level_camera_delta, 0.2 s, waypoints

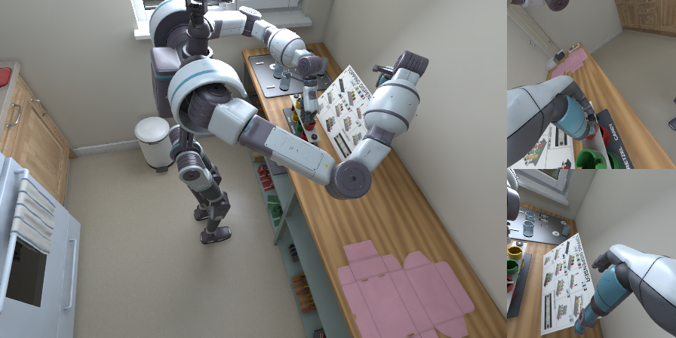R 575 782 928, 1 100 0, 34 0 94, 119, tips 21 -14 152, 30 130 154, 6 130 155. L 315 1003 975, 1 100 -1, -25 1 97, 4, tips 21 -41 153, 24 -76 154, 9 -55 79. Base. Camera 2012, 6 83 56, 100 -7 0

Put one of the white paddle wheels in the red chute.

R500500500t500500500i500500500 L500514500500500500496t503484495i502514496m500500500 B500500500
